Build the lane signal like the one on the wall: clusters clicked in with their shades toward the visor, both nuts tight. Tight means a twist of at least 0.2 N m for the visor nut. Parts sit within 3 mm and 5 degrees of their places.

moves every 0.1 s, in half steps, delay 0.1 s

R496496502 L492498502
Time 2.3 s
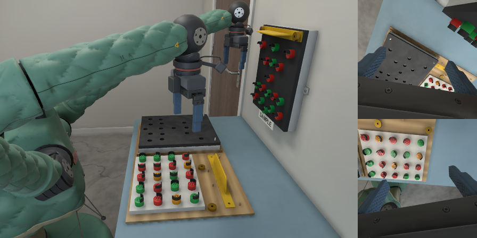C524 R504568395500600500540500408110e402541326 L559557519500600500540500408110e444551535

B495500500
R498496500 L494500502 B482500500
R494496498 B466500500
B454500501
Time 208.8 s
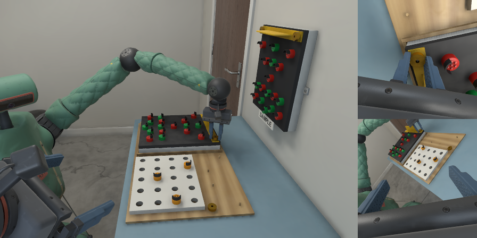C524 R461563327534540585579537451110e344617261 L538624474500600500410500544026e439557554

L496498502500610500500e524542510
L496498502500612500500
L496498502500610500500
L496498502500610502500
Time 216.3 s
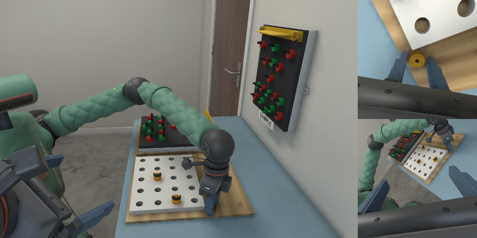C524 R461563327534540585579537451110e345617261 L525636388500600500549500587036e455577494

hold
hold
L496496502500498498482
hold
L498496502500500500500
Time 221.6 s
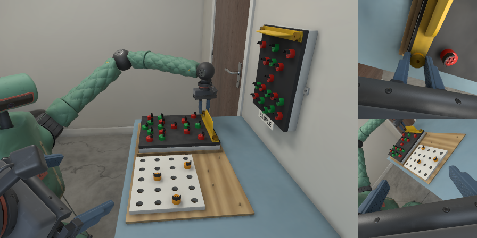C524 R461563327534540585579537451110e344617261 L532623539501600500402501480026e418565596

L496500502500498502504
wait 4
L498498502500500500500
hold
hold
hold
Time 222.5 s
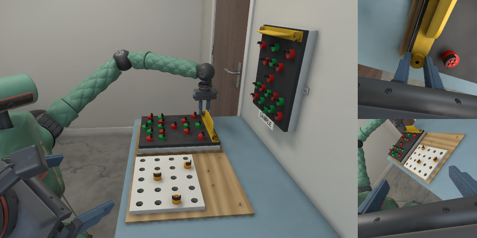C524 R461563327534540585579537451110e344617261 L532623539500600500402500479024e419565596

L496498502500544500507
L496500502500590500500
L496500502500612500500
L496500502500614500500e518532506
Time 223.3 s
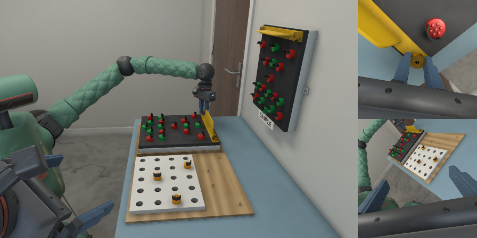C524 R461563327534540585579537451110e344617261 L532623539500600500445500584024e421574601

L498500500500614500500
L498500500500614500500e518528502
L498500500500614500500
L498500500500612500500
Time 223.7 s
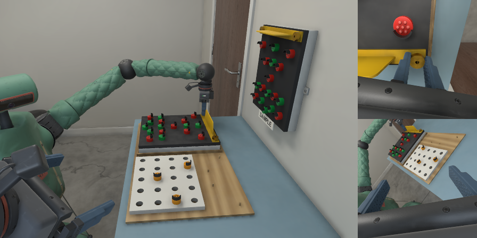C524 R461563327534540585579537451110e344617261 L532623539500600500523500597024e423579603

L498500500500614500500e516528500
L498500498498608500500
L498500498500582500500
L498500498500556500500
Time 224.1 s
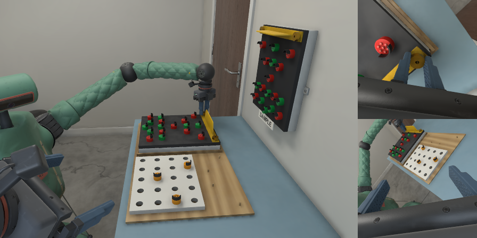C524 R461563327534540585579537451110e344617261 L532623539500600500584500554024e424584604

L496500498498540500500
L496500498498538500500e510508494
L496500498498538500500
L496500498500544500500
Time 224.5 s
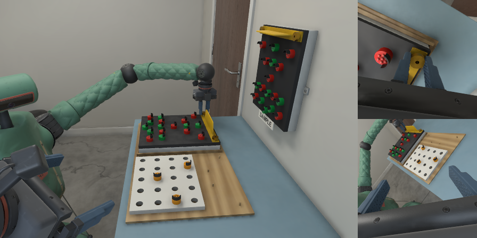C524 R461563327534540585579537451110e344617261 L532623539500600500596500527024e425586605

L496500498500568500500
L496500498500594500500e516518494
L496500498500608502500
L496500498500608502500
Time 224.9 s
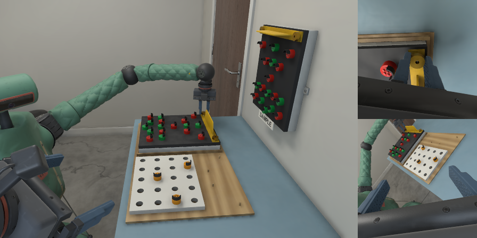C524 R461563327534540585579537451110e344617261 L532623539501600500597499474025e425588605

L496500498498584502500e512518496
L496500498498558500500
L494500498500542500500
L494500498500540500500
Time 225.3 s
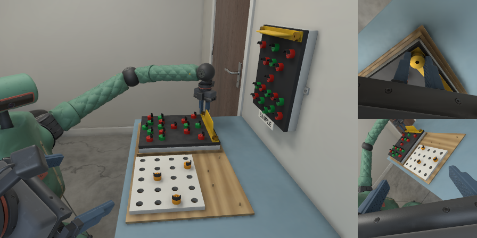C524 R461563327534540585579537451110e344617261 L532623539501600500569500428025e426591605

L494500498500538502500
L494500498500542502500
L494500498500568502500e510512494
L494500498498594502500
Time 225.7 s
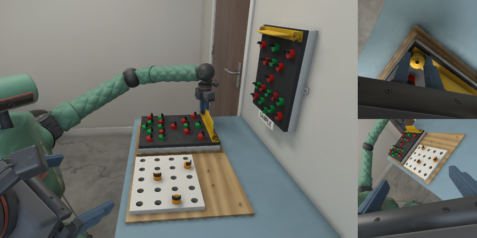C524 R461563327534540585579537451110e344617261 L532623539501600500545500411025e427593606

L494500498500610502500
L494500500500608502500e514518494
L494500500500568502500
hold
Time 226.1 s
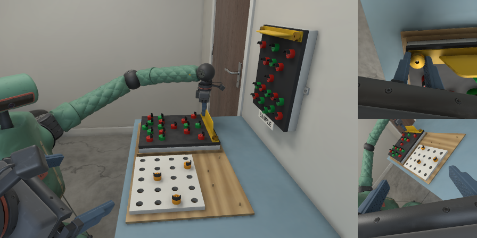C524 R461563327534540585578537451110e344617261 L532624539500600500474500403025e428595606

hold
hold
L498498502500500500500
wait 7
L496498500498456500512
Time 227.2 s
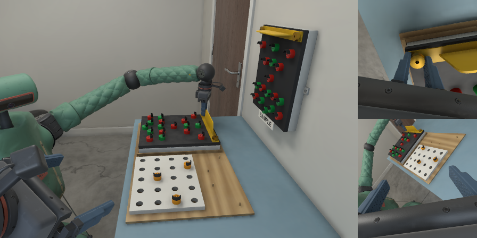C524 R461563327534540585579537451110e344617261 L532624539500600500470500405024e428596606

L494500500498410500500
L494498500500390502500e502488492
L496496502500388502500
L498494500500388500500e502482490
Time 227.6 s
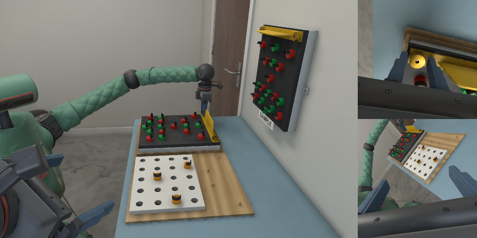C524 R461563327534540585579537451110e344617261 L532624539500600500520500402036e427594606

L498498502500384500500
L498496502500388500500
L498500502500386500500e502484490
L500498500500386498500
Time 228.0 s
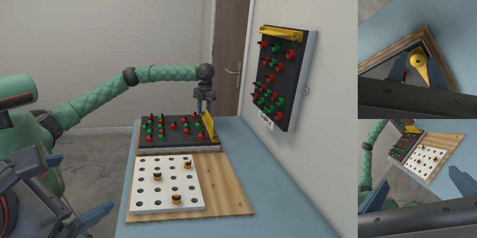C524 R461563327534540585579537451110e344617261 L532623539499600500585501447036e426591605

L498496500500386498500
L498496500498386500500e500484490
L498498502498388500500
L498496502500388500500
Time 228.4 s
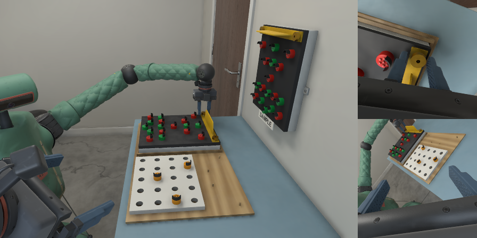C524 R461563327534540585579537451110e344617261 L532624539500600500596500526036e425587605

L498498502500386500500e502480488
L498498502500386500500
L498496502500386500500
L498498502500388500500e500480486
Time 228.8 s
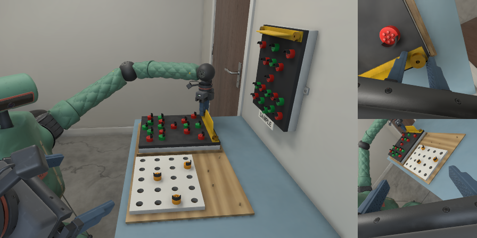C524 R461563327534540585579537451110e344617261 L532623539500600500547500588036e424582603

L498498502500386500500
L496496502500386500500
L498498502500388500500e502476482
L498496502500388500500
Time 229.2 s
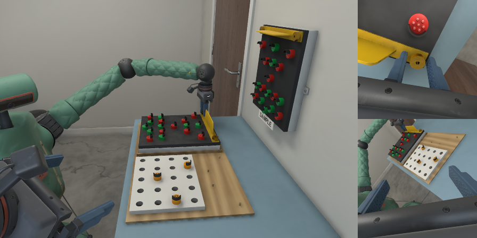C524 R461563327534540585579537451110e344617261 L532624539500600500468500595036e422577602

L498496500500390500500
L498498500500388500500e502474480
L498498502500386500500
L498496502500386500500
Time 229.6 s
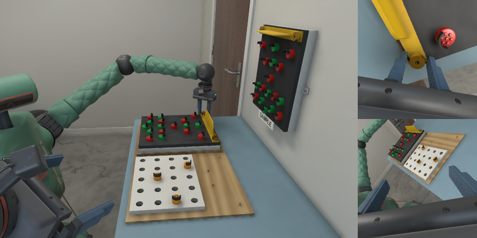C524 R461563327534540585578537451110e344617261 L532624538500600500409500542036e420571600

L498498502500386500500e500472476
L498498502500388500500
L498496500500394500500
L498496502500430500500
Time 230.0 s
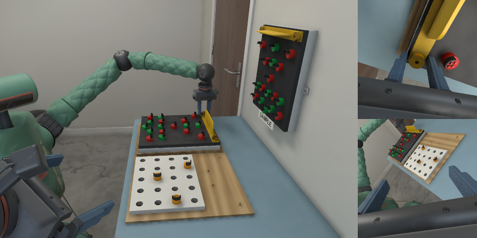C524 R461563327534540585579537451110e344617261 L532624539500600500407500463036e418565596

hold
hold
hold
L498498502500546500485
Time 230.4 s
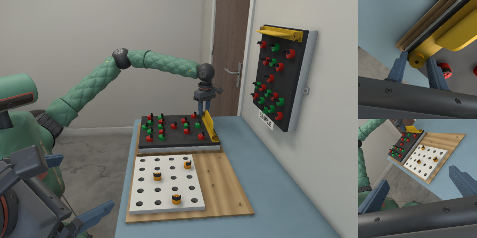C524 R461563327534540585579537451110e344617261 L532624539500600500423500437036e418562595

L498498502500590500500e516528508
L498500504500612500500
L496500502500614500500
L496500502500612500500e516536510
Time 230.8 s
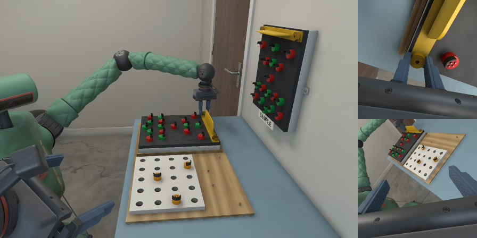C524 R461563327534540585579537451110e344617261 L532623539500600500401500483025e419566597

L498500502500614500500
L498500502500612500500
L498500502498614500500e516532506
L498500502498612500500
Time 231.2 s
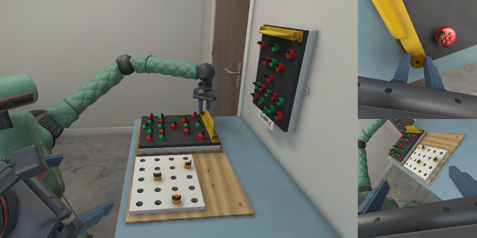C524 R461563327534540585579537451110e344617261 L532624539500600500420500560025e421573600

L498500502500612500500
L498500502500614500500e516530502
L498500502500612500500
L498500502500614498500
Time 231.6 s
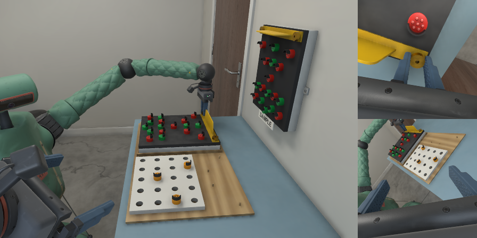C524 R461563327534540585579537451110e344617261 L532624539500600500488500599025e422579602

L498500502500612500500e514526502
L498500502500612500500
L498500500500612500500
L498500500500614500500e514524498
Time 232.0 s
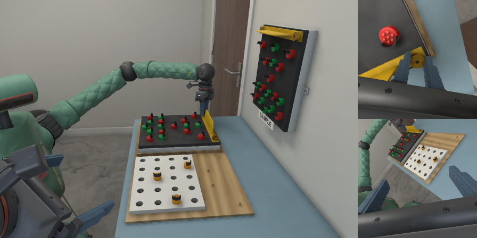C524 R461563327534540585579537451110e344617261 L532624539500600500564500577025e424583604

L498500500498614500500
L498500500498614500500
L498500502500612500500e514522498
L498500500500614500500
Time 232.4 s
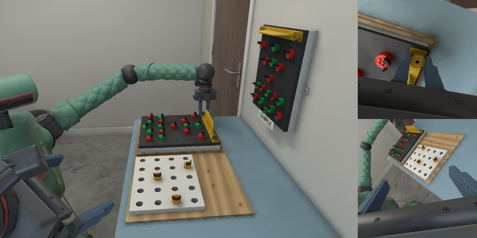C524 R461563327534540585579537451110e344617261 L532624539500600500600500507025e425588605

L498500500500608500500
L496500500500584500500
L496500500500558500500e508508494
L496500500500542500500
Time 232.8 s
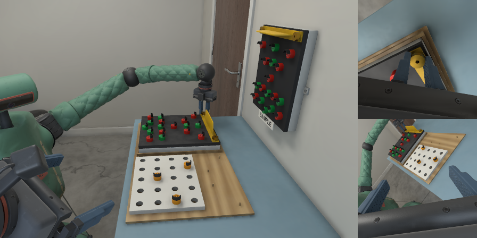C524 R461563327534540585579537451110e344617261 L532624539500600500579500438025e427592606

L496500500500538500500
L496500500500538500500
L496500500500542500500
L496500500500566500500
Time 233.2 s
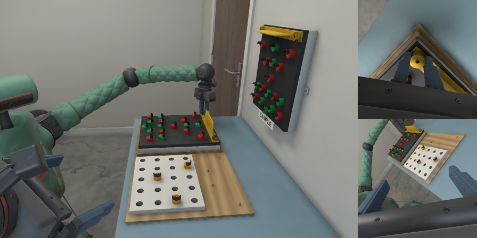C524 R461563327534540585579537451110e344617261 L532624539500600500557500418025e427593606

L496500500500594500500e512512494
L496500502500612502500
L496500502500606502500
L496500502500568500500
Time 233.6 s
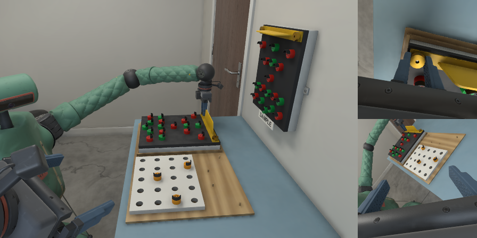C524 R461563327534540585579537451110e344617261 L532624539500600500500500400025e427595606

hold
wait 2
L498498502500500500500
hold
hold
